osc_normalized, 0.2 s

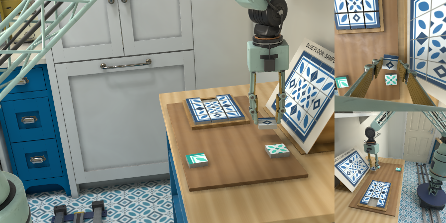R 838 399 96, 1 1 -100, 98 -20 0, 57. Camera 420 -866 667, 7 92 -38, 99 -11 -8

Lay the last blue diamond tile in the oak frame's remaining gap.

[-0.088, 0.264, 0.034, -0.006, 0.006, 0.038, 0.40]
